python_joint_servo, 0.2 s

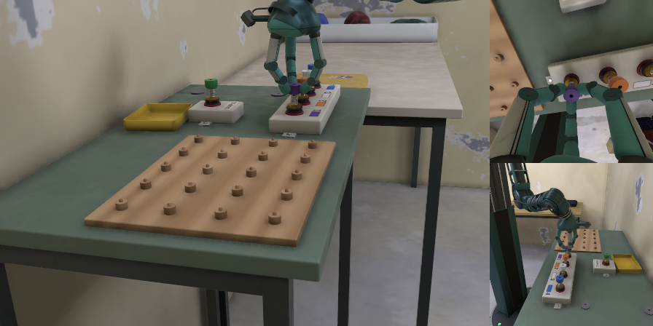R joints 25 8 97 41 -103 98, 420 -78 84, 0 0 -100, -38 -92 0, 21, tips 0 -19 152, 16 9 152, -16 9 152. Torso joints 828. Base. Camera -71 785 292, 54 -77 -34, -82 -57 -4
arm.servo_j([0.430, 0.143, 1.693, 0.721, -1.801, 1.717])
arm.gripper.move(0.021)
arm.move_thumb(0.000, -0.019, 0.152)
arm.move_index(0.016, 0.009, 0.152)
arm.move_middle(-0.016, 0.009, 0.152)
torso.move(0.828)
base.move(0.000, 0.000, 0.000)

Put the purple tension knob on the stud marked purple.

arm.servo_j([0.417, 0.064, 1.789, 0.646, -1.565, 2.031])
arm.gripper.move(0.006)
arm.move_thumb(0.000, -0.011, 0.149)
arm.move_index(0.006, 0.004, 0.147)
arm.move_middle(-0.007, 0.004, 0.147)
